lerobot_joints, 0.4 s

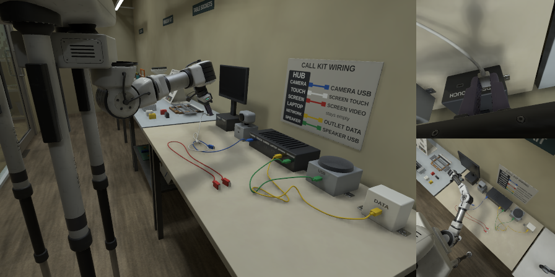R joints -26 101 -106 66 83 -76 84, 674 560 91, 40 8 -91, -18 98 1, 16. Torso joints 608. Base. Camera 331 -759 425, 23 91 -34, 97 -24 2
{"j1.pos": -26.0, "j2.pos": 100.9, "j3.pos": -106.1, "j4.pos": 65.9, "j5.pos": 82.6, "j6.pos": -76.0, "j7.pos": 83.6, "grip.pos": 14, "t1.pos": 607.7, "forward.pos": 0.0, "left.pos": 0.0, "turn_left.pos": 0.0}

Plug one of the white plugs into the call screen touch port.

{"j1.pos": -24.7, "j2.pos": 101.1, "j3.pos": -106.4, "j4.pos": 67.7, "j5.pos": 82.6, "j6.pos": -75.5, "j7.pos": 84.1, "grip.pos": 0, "t1.pos": 607.7, "forward.pos": -0.1, "left.pos": 0.0, "turn_left.pos": 0.0}
